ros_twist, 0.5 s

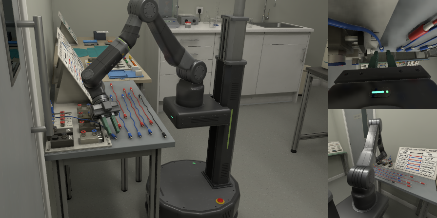R 508 344 28, -23 75 -62, -96 -30 0, 23. Base. Camera 650 1490 590, -27 -89 -38, -96 28 4

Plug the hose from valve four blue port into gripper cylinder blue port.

twist: {linear: {x: -0.024, y: -0.004, z: -0.013}, angular: {x: 0.00, y: 0.00, z: 0.00}}
gripper: {position: 0.023}
cmd_vel: {linear: {x: 0.000, y: 0.000}, angular: {z: 0.000}}
